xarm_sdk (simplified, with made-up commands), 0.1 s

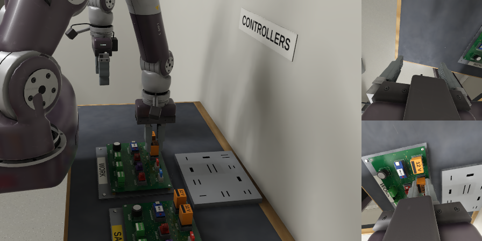R 342 67 52, 0 -1 -100, 100 -7 0, 20. L 246 358 146, -1 0 -100, 0 -100 0, 94. Base. Camera 126 -764 540, 29 85 -43, 95 -29 7
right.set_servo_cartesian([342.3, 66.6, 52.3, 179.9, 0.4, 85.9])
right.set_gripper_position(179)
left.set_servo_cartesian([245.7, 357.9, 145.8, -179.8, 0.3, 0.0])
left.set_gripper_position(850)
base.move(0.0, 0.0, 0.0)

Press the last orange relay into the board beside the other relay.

right.set_servo_cartesian([341.7, 66.3, 53.4, 180.2, 0.4, 85.9])
right.set_gripper_position(0)
left.set_servo_cartesian([245.4, 357.8, 146.1, -179.7, 0.2, 0.0])
base.move(-0.2, 0.0, 0.0)
